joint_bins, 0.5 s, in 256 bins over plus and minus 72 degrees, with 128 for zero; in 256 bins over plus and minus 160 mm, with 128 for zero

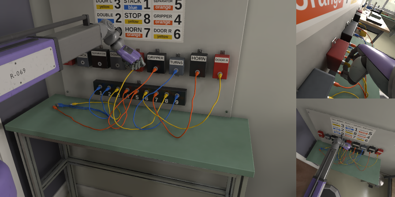R joints -14 92 238 -33 -76 102, 850 104 1014, 32 16 -93, 23 -97 -9, 0, tips 16 36 105, 19 59 103, 7 32 70, -8 29 64, -17 31 56. Torso joints 684. Base. Camera -23 -525 1367, 76 49 -42, 53 -85 -1

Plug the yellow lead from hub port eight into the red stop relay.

128 128 128 128 128 128 46 128 116 129 126 141 130 128 129 136 128 129 136 127 128 135 128 128 128 128
